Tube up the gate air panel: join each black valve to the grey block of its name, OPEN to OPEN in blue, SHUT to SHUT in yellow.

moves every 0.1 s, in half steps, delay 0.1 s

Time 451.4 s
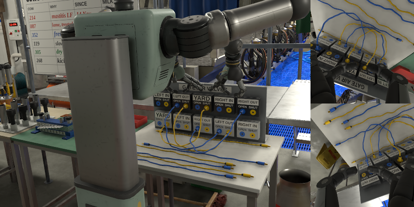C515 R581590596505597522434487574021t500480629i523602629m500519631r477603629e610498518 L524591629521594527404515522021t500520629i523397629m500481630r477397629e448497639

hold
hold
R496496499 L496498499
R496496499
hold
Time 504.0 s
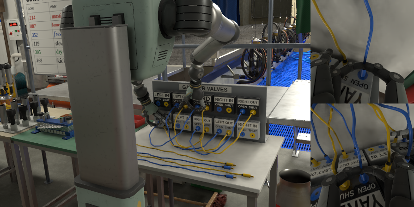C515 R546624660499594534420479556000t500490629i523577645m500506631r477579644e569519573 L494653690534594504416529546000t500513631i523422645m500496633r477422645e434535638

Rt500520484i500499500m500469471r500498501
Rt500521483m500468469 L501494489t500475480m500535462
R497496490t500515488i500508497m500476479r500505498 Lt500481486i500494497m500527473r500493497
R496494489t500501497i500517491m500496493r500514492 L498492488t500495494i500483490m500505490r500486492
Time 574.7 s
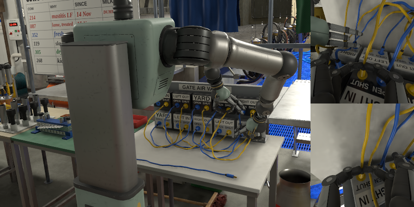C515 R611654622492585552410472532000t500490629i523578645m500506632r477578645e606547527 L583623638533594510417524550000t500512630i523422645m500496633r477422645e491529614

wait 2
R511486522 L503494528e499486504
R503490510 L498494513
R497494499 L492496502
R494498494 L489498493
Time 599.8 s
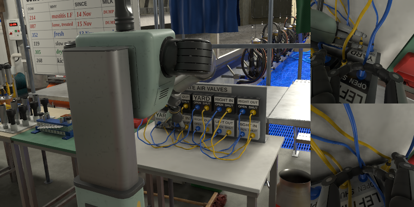C515 R520655676503587549416476549000t500490629i523577645m500507632r477578645e547555580 L493624690540591512416531544000t500512629i523412639m500495632r477412640e403536642

Li500501501m500525480r500501501
Lt500483488i500502501m500525479r500501501
R499496490t500520484i500503499m500468469r500503499 Lt500486490i500500499m500522482r500499500
Rt500507493i500511495m500485486r500512494 L498496492t500497496i500493496m500507492r500493496
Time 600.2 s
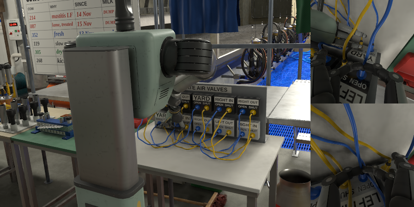C515 R520655676503587549416476549000t500490629i523577645m500507632r477578645e547555580 L493624690540591512416531544000t500511629i523413641m500495632r477413640e403536642

R498496488t500490499i500520488m500508497r500517490 L497494490t500509500i500486490m500488498r500488491
Rt500484501i500518488m500518499r500516490 Lt500514500i500486490m500481499r500487490
R497494484t500482501i500515489m500520499r500513491 L494492489t500516500i500493494m500479500
R500490485t500483502i500509493m500515501r500511492 L495490491t500511500m500487501r500493494
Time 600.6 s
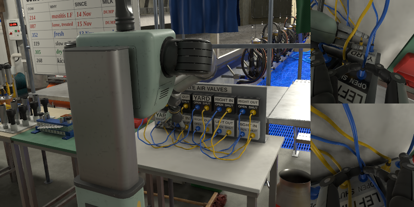C515 R519654675503587548416476548015t500483628i523596635m500516630r477594636e548555580 L492623689540591511416531544018t500519629i523402633m500483630r477402634e402536641

R501488485t500486501m500506501 L495488491t500505500i500497497m500495500r500497497
R500484481t500488501m500500501 L492486488t500501500
R499470469r500502498 L485478480m500501500
R497448451t500493501m500499500 L475472468e470484493
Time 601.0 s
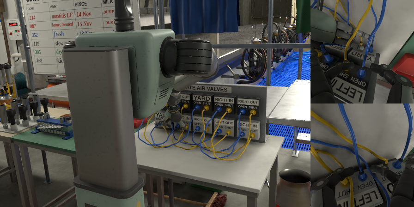C515 R518652672502588548416476548037t500471628i523602630m500525631r477601631e553552579 L490621687540591512416531544034t500527628i523398629m500475630r477398630e398535640

R496430440t500497501 L473470460
R491424440t500505501e546446492 L471474457
R494422441498500501500t500507500e543450489 L471480457
R496420442t500507500e537452486 L472480459
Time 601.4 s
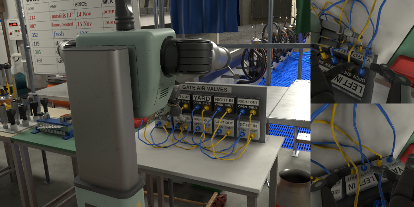C515 R517638660502587549416475549039t500468629i523602630m500525631r477601631e565541576 L484615679540591512416531545033t500527629i523397629m500476630r477398629e389532637

R500418439r500504496 L474480458
R505422436 L471480457
R514426433 L470474459
R522432432 L469472464
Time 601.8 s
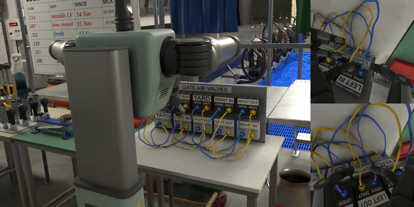C515 R517621648502588548416475549034t500473629i523602630m500525631r477601631e575531571 L478611670539591512416531544033t500527629i523397629m500476630r477398629e381531633

R533436431r500502498e547456464 L467472469
R543442430e551458456 L466470473
R547452430e550464453 L467470477
R545460437r500504497 L471470480
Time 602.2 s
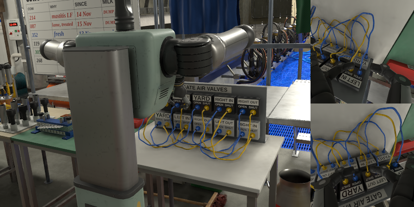C515 R525607633502587548416475549033t500474629i523602630m500525631r477600632e586522561 L470605664540591512416531544033t500527629i523397629m500476630r477398629e373530627

R538466448 L476476485
R530474461r500503497 L482482489
R519484475r500501499 L489488491
L494494495
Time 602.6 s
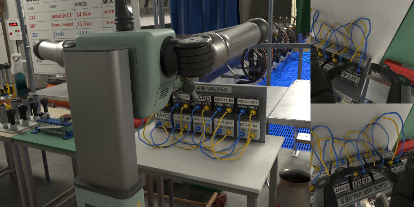C515 R532601623502588548416475549033t500474629i523602630m500525631r477603629e593518553 L466601662540591512416531544033t500527629i523397629m500476630r477398629e368529624

R501498496499500498500
hold
hold
hold
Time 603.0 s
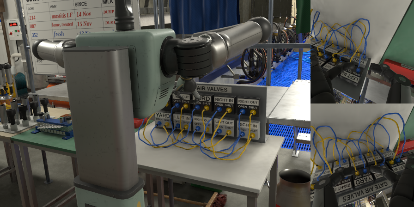C515 R533601622502588548416476549033t500474629i523602630m500525631r477603629e593518554 L465601662540591511416531544033t500527629i523397629m500476630r477398629e368529624

hold
hold
hold
hold
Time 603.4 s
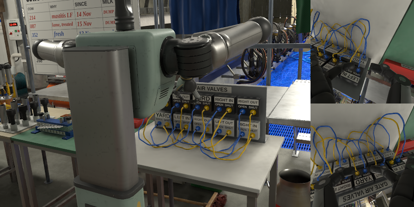C515 R533600622502588548416476549033t500474629i523602630m500525631r477603629e593518554 L465601661540591511416531544033t500527629i523397629m500476630r477398629e369529624

hold
hold
hold
hold
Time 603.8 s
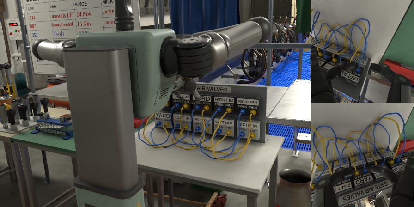C515 R533600622502588548416476549033t500474629i523602630m500525631r477603629e593518554 L465601662540591511416531544033t500527629i523397629m500476630r477398629e369529624

done
